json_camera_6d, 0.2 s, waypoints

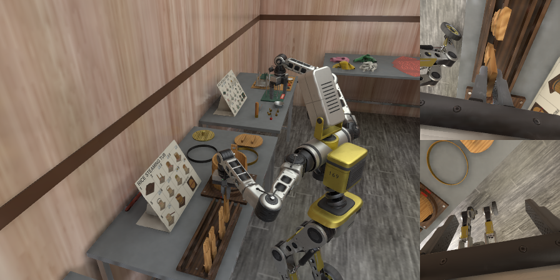R 410 -274 1885, 4 87 50, 76 -35 54, 110. L 73 253 1422, 4 87 49, -94 -13 30, 10. Base. Camera 1117, -4 -87 -50
{"right": {"position": [0.410, -0.274, 1.885], "rotation": [-0.643, -0.358, 0.677, 0.765, -0.347, 0.543], "gripper": 0.110}, "left": {"position": [0.073, 0.253, 1.422], "rotation": [-0.329, 0.478, -0.814, -0.944, -0.132, 0.303], "gripper": 0.010}, "base": [0.000, 0.000, 0.000]}

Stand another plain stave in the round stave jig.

{"right": {"position": [0.411, -0.274, 1.886], "rotation": [-0.643, -0.358, 0.677, 0.765, -0.347, 0.543], "gripper": 0.110}, "left": {"position": [0.115, 0.200, 1.496], "rotation": [-0.339, 0.471, -0.814, -0.940, -0.132, 0.315], "gripper": 0.000}, "base": [-0.001, 0.000, 0.000]}
